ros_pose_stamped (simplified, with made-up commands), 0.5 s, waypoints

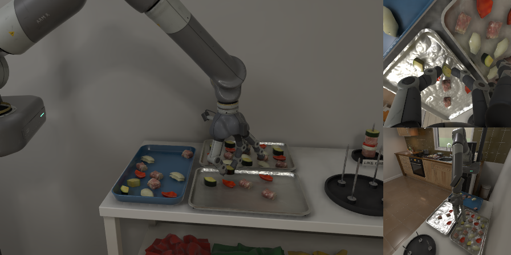R 694 10 46, 5 4 -100, 86 51 7, 19, tips 0 -23 175, 30 113 165, 0 19 178, -30 113 166. Base. Camera 456 -828 491, 14 93 -35, 99 -15 -1
pose: {position: {x: 0.6939, y: 0.0102, z: 0.0463}, orientation: {x: 0.496, y: 0.868, z: 0.030, w: 0.015}}
gripper: {position: 0.0188}
thumb: {thumb_x: 0.0000, thumb_y: -0.0233, thumb_z: 0.1754}
index: {index_x: 0.0303, index_y: 0.1133, index_z: 0.1652}
middle: {middle_x: 0.0000, middle_y: 0.0188, middle_z: 0.1777}
ring: {ring_x: -0.0303, ring_y: 0.1130, ring_z: 0.1657}
base: {forward: 0.0000, left: 0.0000, turn_left: 0.000}

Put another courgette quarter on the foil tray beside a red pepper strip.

pose: {position: {x: 0.6933, y: 0.0109, z: 0.0328}, orientation: {x: 0.497, y: 0.867, z: 0.031, w: 0.017}}
gripper: {position: 0.0149}
thumb: {thumb_x: 0.0000, thumb_y: -0.0220, thumb_z: 0.1752}
index: {index_x: 0.0303, index_y: 0.1130, index_z: 0.1655}
middle: {middle_x: 0.0000, middle_y: 0.0165, middle_z: 0.1770}
ring: {ring_x: -0.0303, ring_y: 0.1140, ring_z: 0.1654}
base: {forward: -0.0002, left: 0.0000, turn_left: 0.000}
